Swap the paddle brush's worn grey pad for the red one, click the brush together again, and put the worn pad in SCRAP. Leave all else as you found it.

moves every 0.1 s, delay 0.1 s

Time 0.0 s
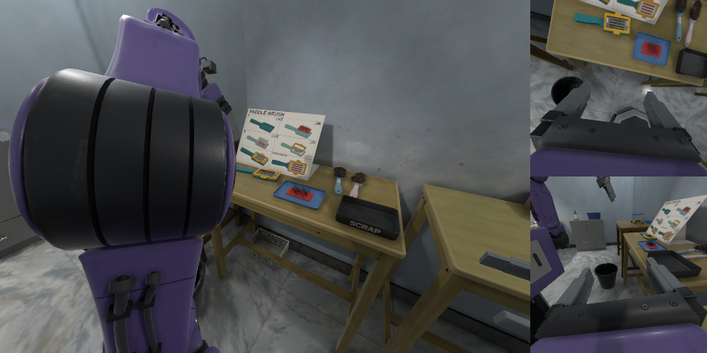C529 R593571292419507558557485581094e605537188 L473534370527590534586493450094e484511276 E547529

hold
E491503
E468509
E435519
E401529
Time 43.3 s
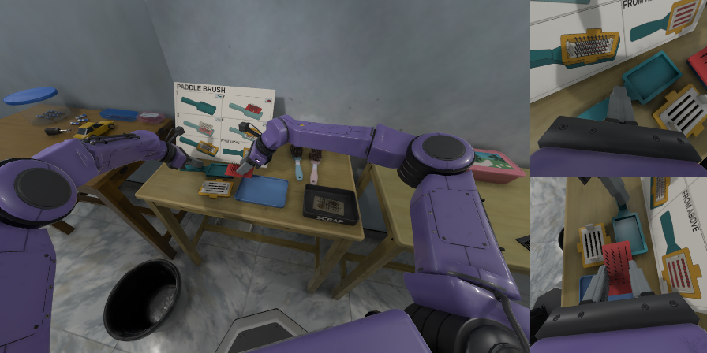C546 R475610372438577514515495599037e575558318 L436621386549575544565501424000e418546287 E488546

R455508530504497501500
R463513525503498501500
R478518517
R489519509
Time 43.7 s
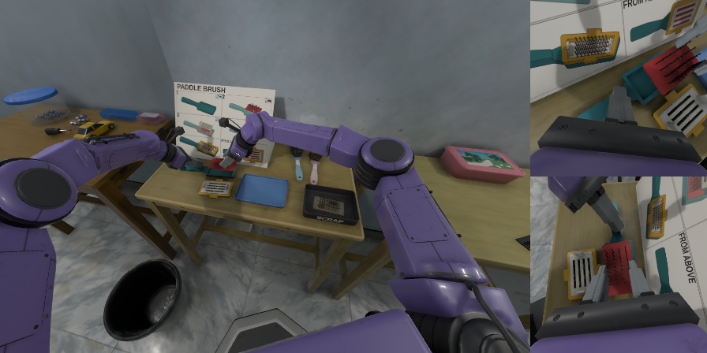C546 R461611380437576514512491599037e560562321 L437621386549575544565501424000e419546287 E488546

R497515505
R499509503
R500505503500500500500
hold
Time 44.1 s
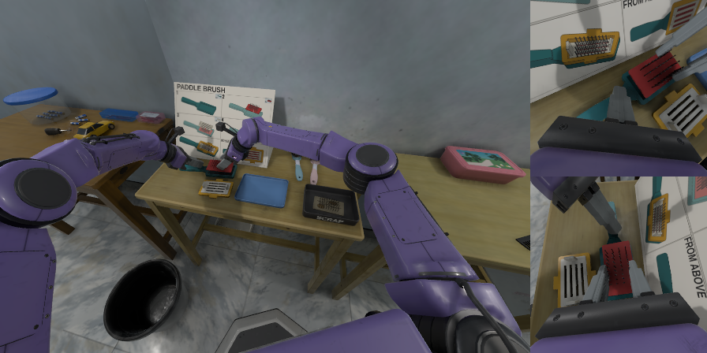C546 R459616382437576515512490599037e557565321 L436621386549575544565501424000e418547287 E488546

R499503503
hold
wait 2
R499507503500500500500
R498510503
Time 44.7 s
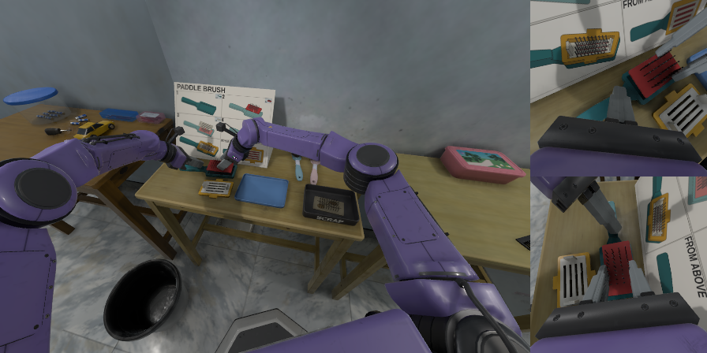C546 R459616382436576515512490599037e557565321 L436621386549575544565501424000e418547287 E488546

R499512503
R499510503
R500507502500500498500
R501506502499501497500
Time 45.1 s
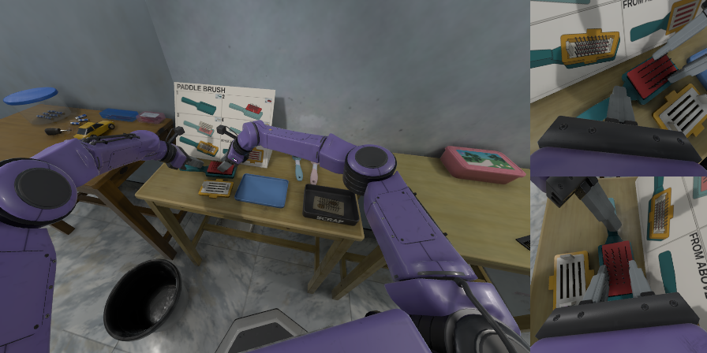C546 R459618382436576515512490599037e557567321 L436621386549575544565501424000e418547287 E488546

R501504502499501496500
R500504502499501496500
R499504501498500497500
R498505500497500498500
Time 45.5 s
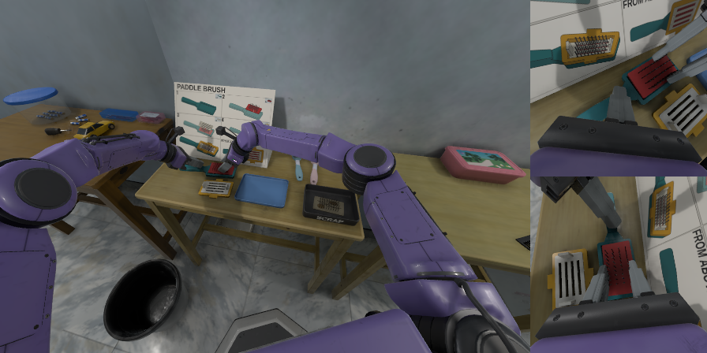C546 R459619382439578516512490599037e556566321 L437621386549575544565501424000e419547287 E488546

R498506501493500500500
R499507503490500501500
R499507504491500501500
R498507504
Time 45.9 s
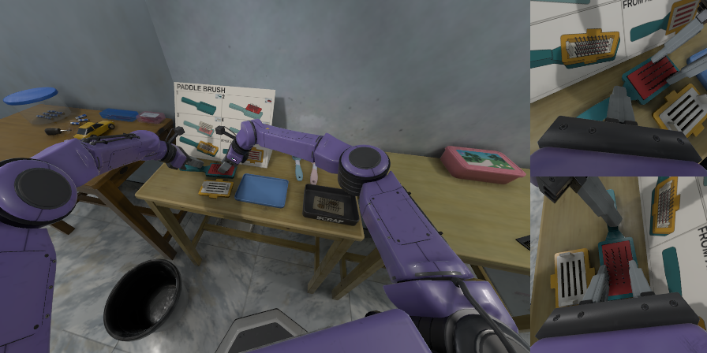C546 R459620382440579510512496599037e553567321 L436621386549575544565501424000e418547287 E488546

R498506504
hold
hold
hold
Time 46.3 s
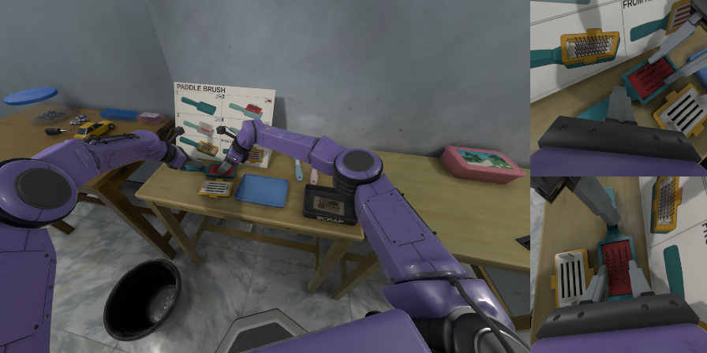C546 R459621382439579507512500599037e552569321 L436621386549575544565501424000e418547287 E488546

R499503503500500500515
hold
hold
R499503502
R499500502
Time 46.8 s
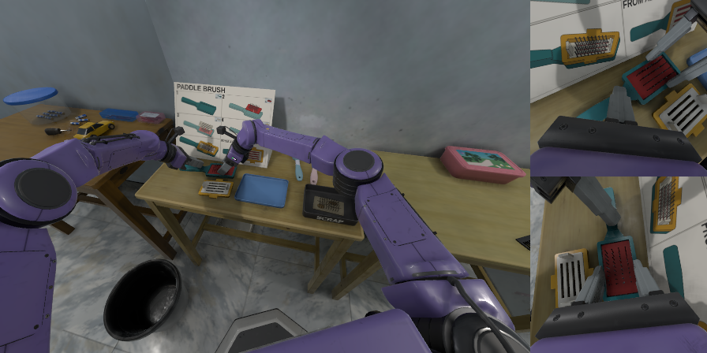C546 R459621382439579507512500599052e552569321 L436621386549575544565501424000e418547287 E488546

R499495503
R499488503
R499481503
R500481498499500500496
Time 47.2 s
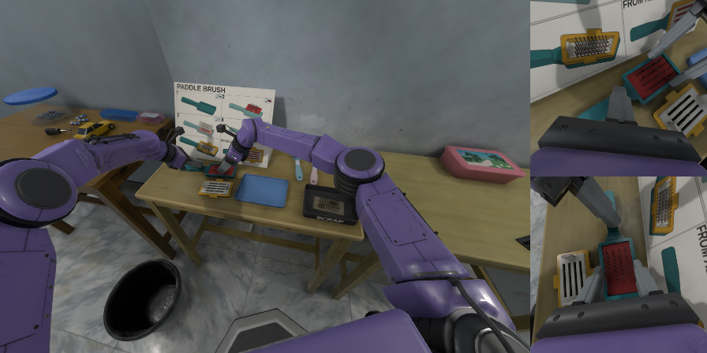C546 R459619382439579507512500599052e552568321 L436621386549575544565501424000e418547287 E488546

R503486489500500501500
R507494476500500502491
R512500465500499504500e545484497
R513503458499499505495e546487495
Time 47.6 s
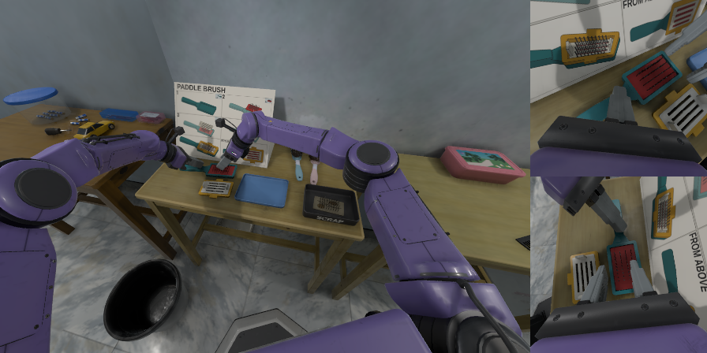C546 R460612377438578508512499599041e558563321 L437621386549575544565501424000e419547287 E488546

R513505457499499505500
R511505464499499504500
R508504474
R504504486499499501500
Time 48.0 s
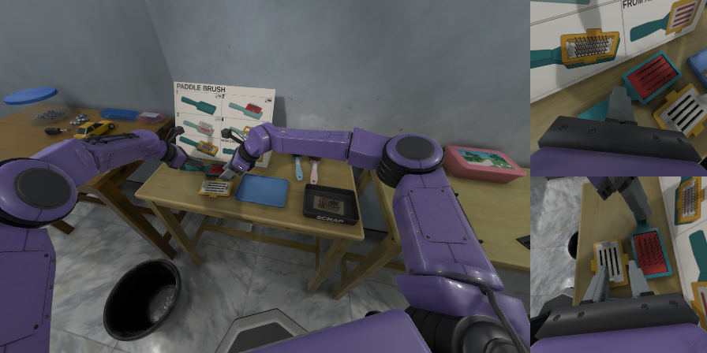C546 R466612360433574508511500599036e576558318 L436620386549575544565501424000e418546287 E488546

R501504495
R499503500499500500497
hold
hold
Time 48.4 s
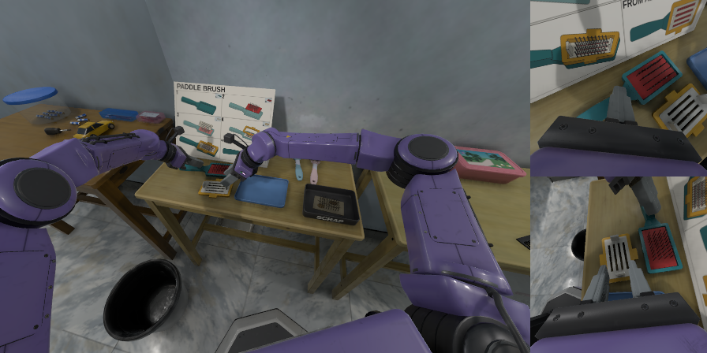C546 R467612357433573508511500599033e577558318 L436620386549575544565501424000e419546287 E488546

hold
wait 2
R498508503500499500500
R497513503
R497518503
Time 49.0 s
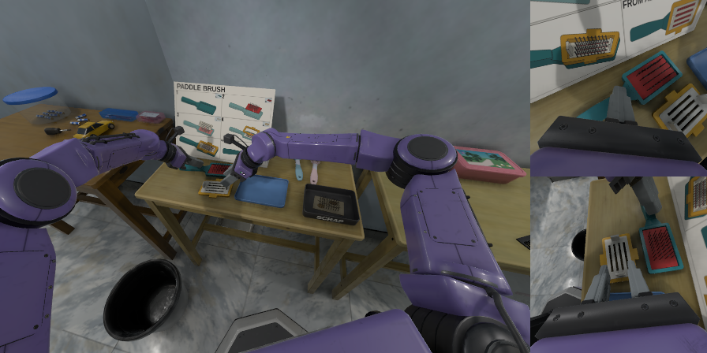C546 R466613357433573507511500599033e577558318 L436620386549575544565501424000e419546287 E488546

R497519503
R498517503
R499515503
hold
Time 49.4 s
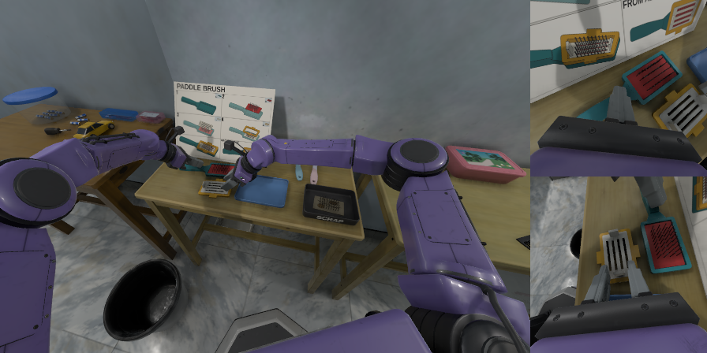C546 R466619357432573507510500599033e576561319 L436620386549575544565501424000e419546287 E488546

hold
R499503502
R499503502500500500467
hold
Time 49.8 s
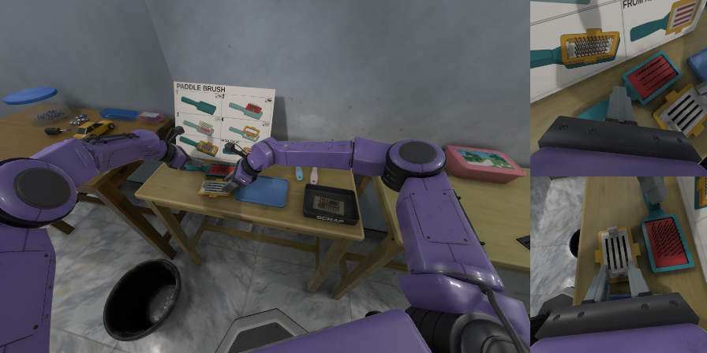C546 R466621357432573507510500599033e576562319 L436620386549575544565501424000e419546287 E488546

R499502503
hold
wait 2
R499499503
R499495503
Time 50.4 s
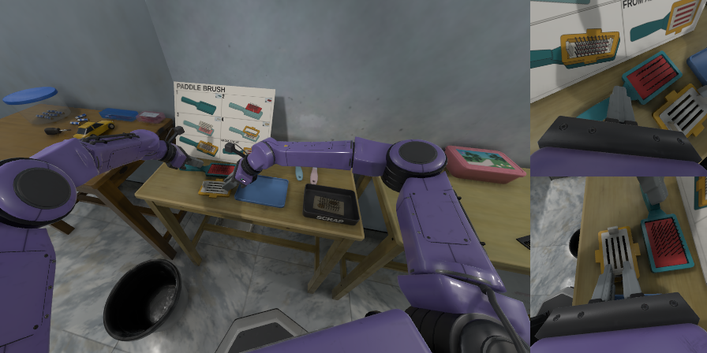C546 R466620357432573507510499599019e577562319 L436620386549575544565501424000e419546287 E488546

R499489503
R498486503
R499483508
R499483516501500500500
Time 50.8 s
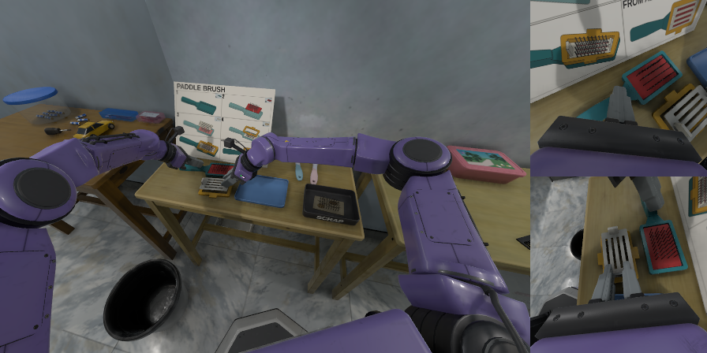C546 R466615358432573507510499599019e577560318 L436620386549575544565501424000e418546287 E488546

R500489531503500501500
R500497544504501502500
R501503551505501503500
R501505549506501503500
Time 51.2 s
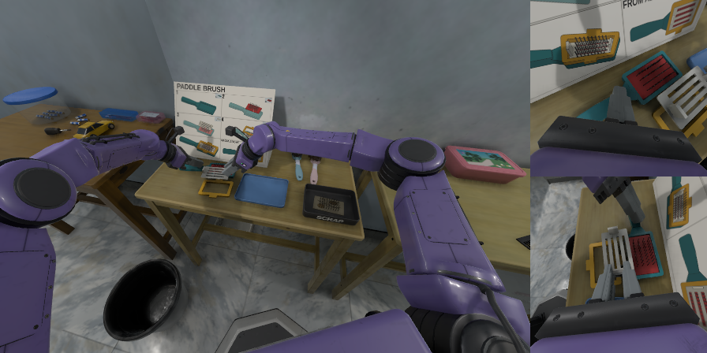C546 R466611371431571511511495599019e573562319 L436620386549575544565501424000e419546287 E488546

R501508537
R499511523503501501500
R499510512
hold
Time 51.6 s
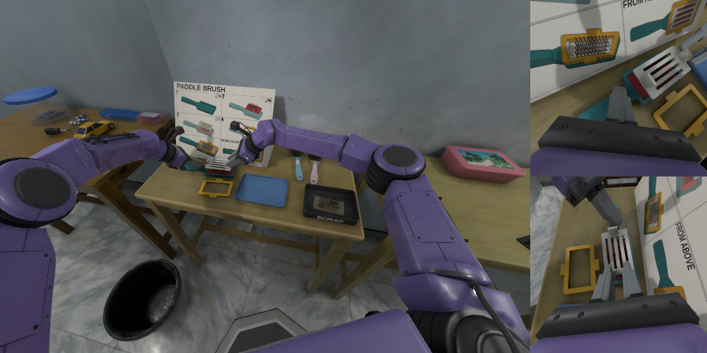C546 R467613380430569515512491599019e570566321 L436620386549575544565501424000e419546287 E488546

hold
hold
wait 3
R499506503
R498510503
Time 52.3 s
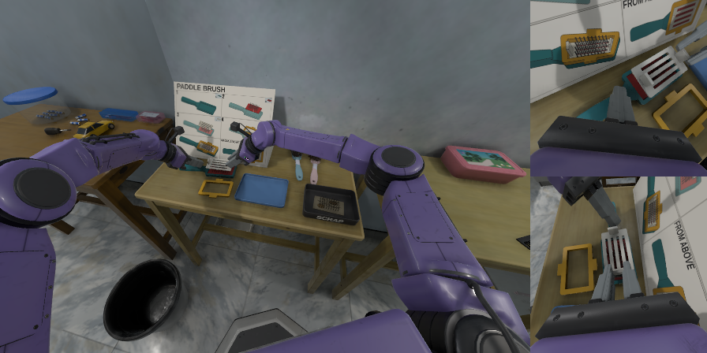C546 R467614381430569515512490599019e570567321 L436620386549575544565501424000e419546287 E488546

R498514503
R498516503
R499515504
R499512504
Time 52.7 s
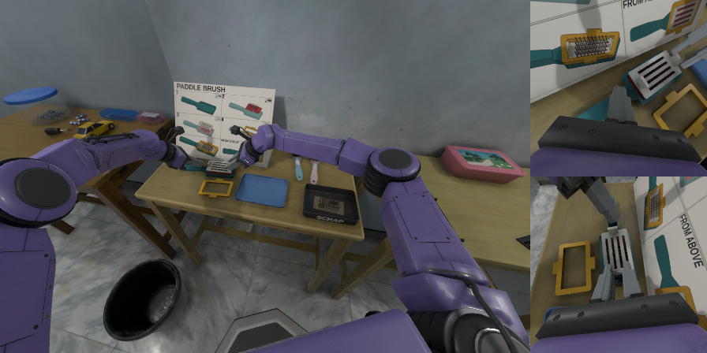C546 R467618381430569515512490599019e570568321 L436620386549575544565501424000e419546287 E488546

R500508503499500498500
R502506502499500497500
R501504503499500496500
R500503503499500496500
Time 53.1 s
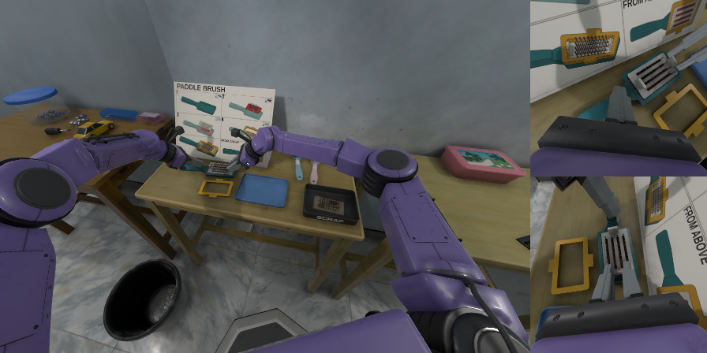C546 R467620381431571515512491599019e569569321 L436620386549575544565501424000e419546287 E488546

R499503502
R499503500497500499500
R499504501494500500500
R499505502491500500500
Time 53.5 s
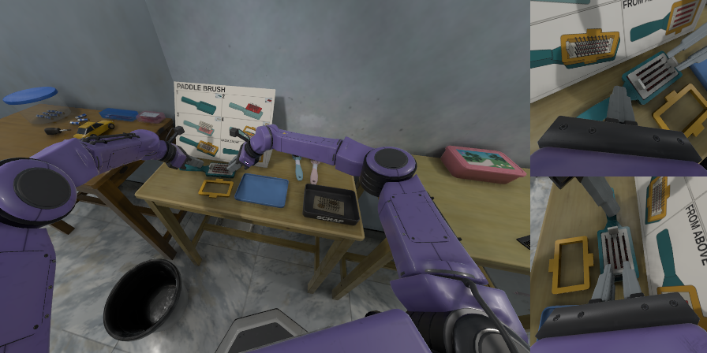C546 R467620381433573514512492599019e568568321 L436620386549575544565501424000e419546287 E488546

R499505504
hold
R499504503499500500500
hold
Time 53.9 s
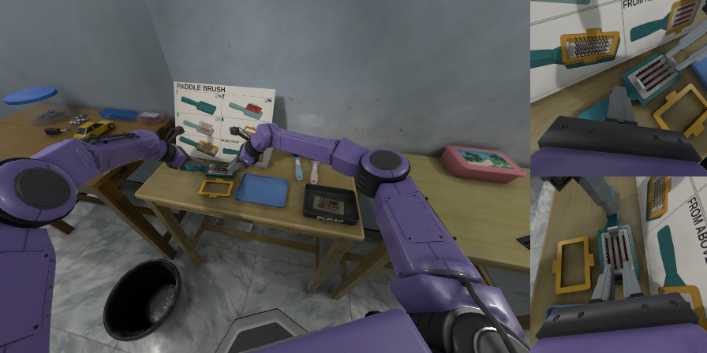C546 R467620381433573509511499599019e566569321 L436620386549575544565501424000e419546287 E488546

hold
hold
R499503503500500500515
hold
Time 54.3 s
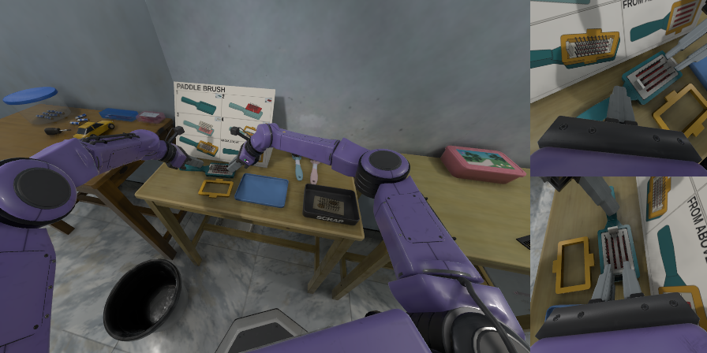C546 R467621381432573508511499599021e566570321 L436620386549575544565501424000e419546287 E488546

hold
hold
R498500503
R498495503
R499488503
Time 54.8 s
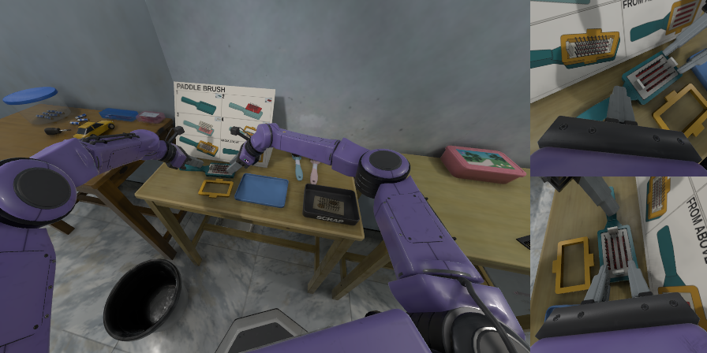C546 R467620381432573509511499599034e566570321 L436620386549575544565501424000e418546287 E488546

R499482503
R497481498499500499500
R494485488
R491492476499500498500e507482497
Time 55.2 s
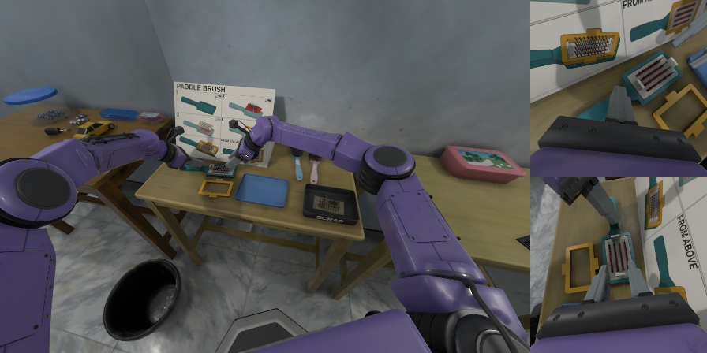C546 R467613380433574508512499599034e566566321 L436620386549575544565501424000e418546287 E488546

R488498464499500497500
R486502458499499496503
R486504457498499496500
R489507466498499497540
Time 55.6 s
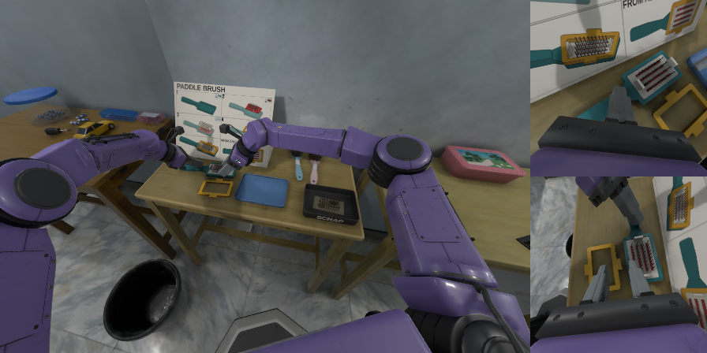C546 R462611364436576508511499599037e569558319 L436620386549575544565501424000e419546287 E488546

R493511480499500499540
R496512492499500500519
hold
hold
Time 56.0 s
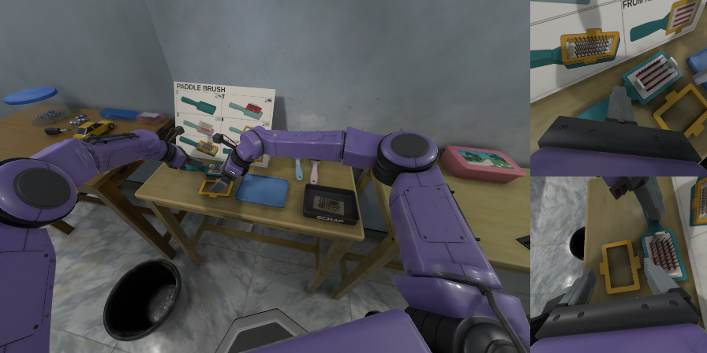C546 R460614358436577507511500599086e569557319 L436620386549575544565501424000e418546287 E488546

hold
R499503503
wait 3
R498509503
R497516503
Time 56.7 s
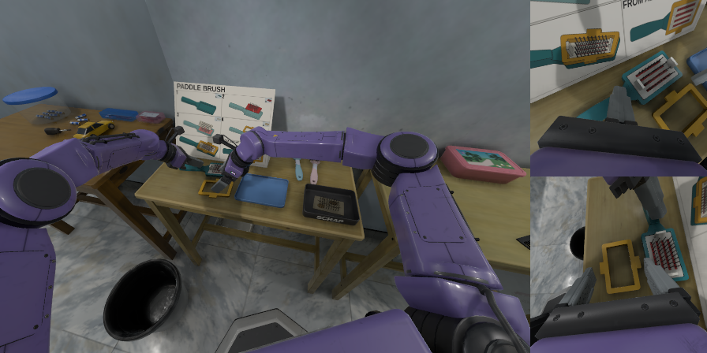C546 R460614358436577507511500599086e569558319 L436620386549575544565501424000e419546287 E488546

R496522503
R497522503
R498520502
R498517502
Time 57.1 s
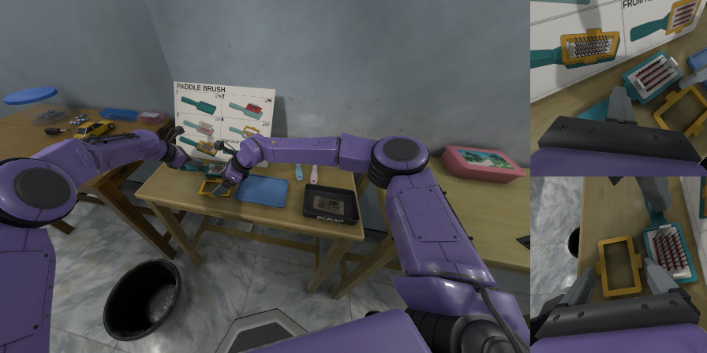C546 R460621358436577507511500599086e568560320 L436620386549575544565501424000e419546287 E488546

R498512502
hold
hold
R499502502500500499460
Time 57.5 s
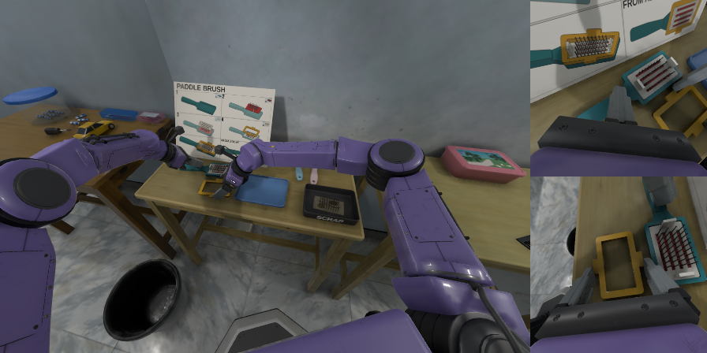C546 R459624358436577507511500599086e568562320 L436620386549575544565501424000e419546287 E488546

R499502503500500499460
R499502503500500500460
R499503503499500500490
R499503502499500500490
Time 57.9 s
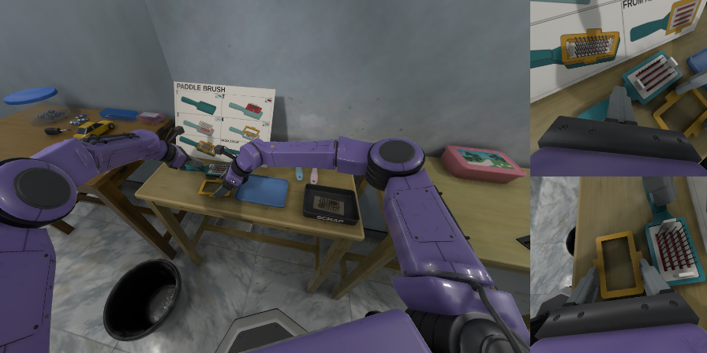C546 R460624358436577507511500599071e568562320 L436620386549575544565501424000e419546287 E488546

R499503502500500500490
hold
hold
hold
hold
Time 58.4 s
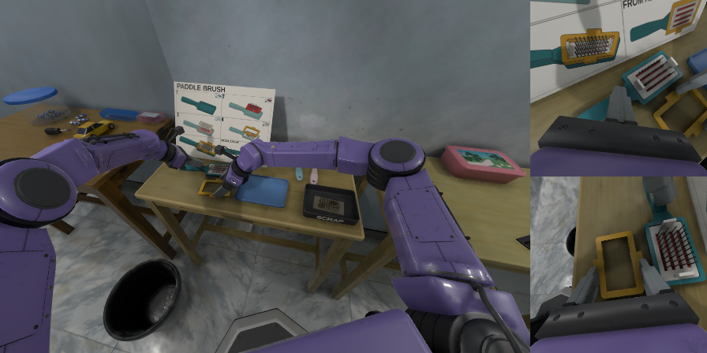C546 R460624358436577507511500599071e568562320 L436620386549575544565501424000e419546287 E488546

hold
R499496503
R499488503
R499479503
R499476504
R499479512
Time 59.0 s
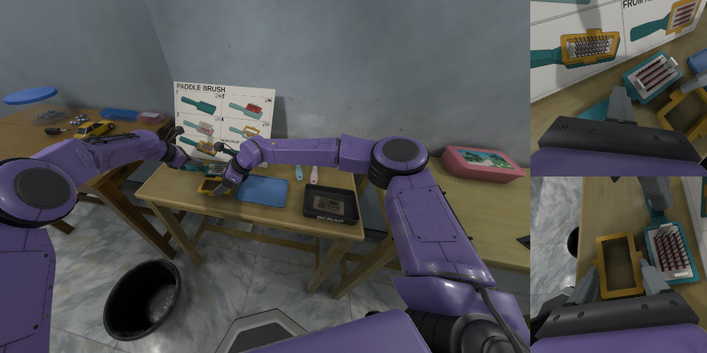C546 R460620358436577508511499599071e569560320 L436620386549575544565501424000e419546287 E488546

R499485522
R500493535
R500499546
R501503550500501500500
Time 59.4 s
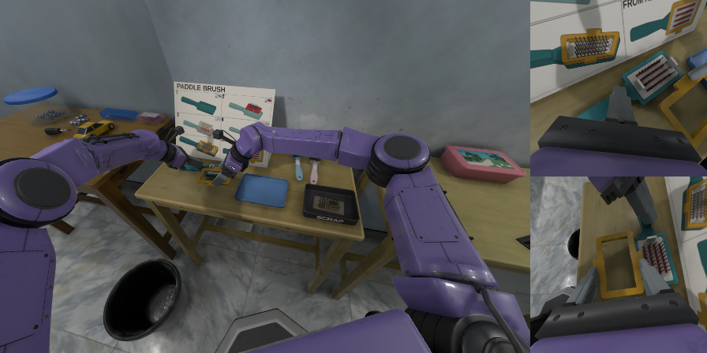C546 R460612364436577507511500599071e567559320 L436620386549575544565501424000e419546287 E488546

R501504547
R500508534
R500512520
R499511510
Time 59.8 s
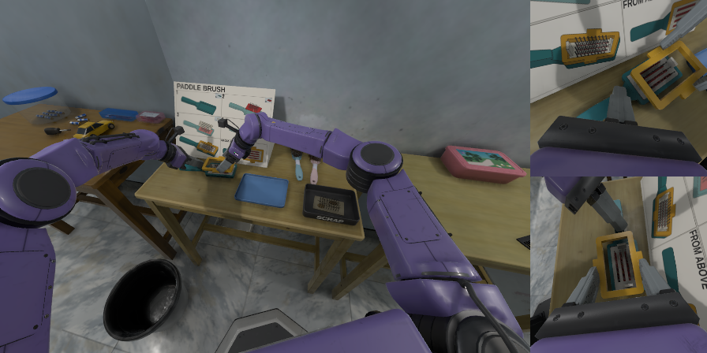C546 R461613380436577507511500599071e558565321 L436620386549575544565501424000e419546287 E488546

hold
hold
hold
hold
hold
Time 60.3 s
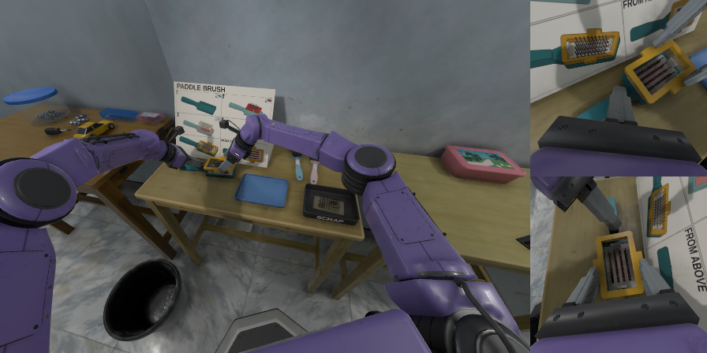C546 R461615382436577508512499599071e556566321 L436620386549575544565501424000e419546287 E488546

hold
R499509502
R499516503499500500500
R499521503
R498521503
R498519502
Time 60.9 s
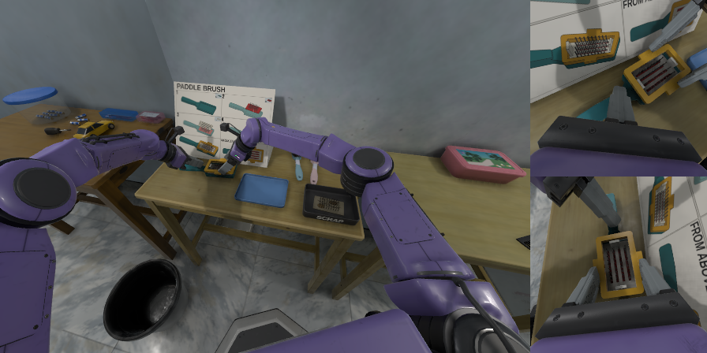C546 R461620382436577508512500599071e556569321 L436620386549575544565501424000e419546287 E488546

R499516502
R499517502
R499518502
R499519502
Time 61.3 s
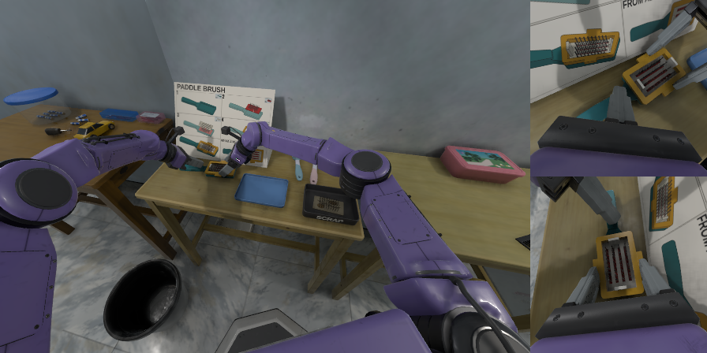C546 R460621382435576508512500599071e556570322 L436620387549575544565502424000e418547287 E488546

R499519503
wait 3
R499518503
R499514503e496498500
R499509503
